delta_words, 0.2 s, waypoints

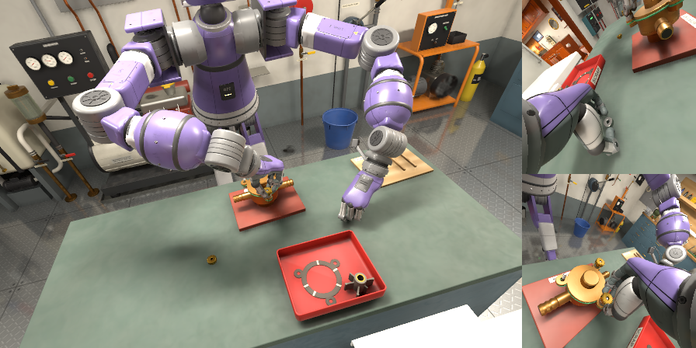R -41 495 496, -1 100 0, 72 1 70, 15, tips 9 31 123, 24 60 125, 6 61 125, -10 43 56. L 185 611 486, -1 100 0, 69 0 72, 16, tips 17 -25 107, 17 -69 108, 7 -43 75, -10 -40 66. Base. Camera 607, -8 66 75, 99 12 0

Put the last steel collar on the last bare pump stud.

R left 1 up 1 away 1 cw 12 tipright 1 close 15t510520494i498492497m500492497r500500500 L down 1 away 1 tipaway 0 open 1t500501500i499498502m500500500r500500500 B500500500
